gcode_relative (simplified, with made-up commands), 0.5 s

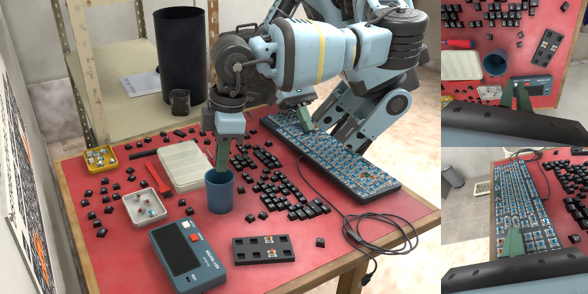R 191 312 784, -25 71 -65, 92 38 6, 0. L 468 632 906, 12 5 -99, -8 100 4, 10. Base. Camera 514 1258 1346, -6 -84 -54, -100 9 -2

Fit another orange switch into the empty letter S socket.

T2 G91 G1 X-62.3 Y55.9 Z-69.8 A-2.0 B6.0 C-4.8 S9.8
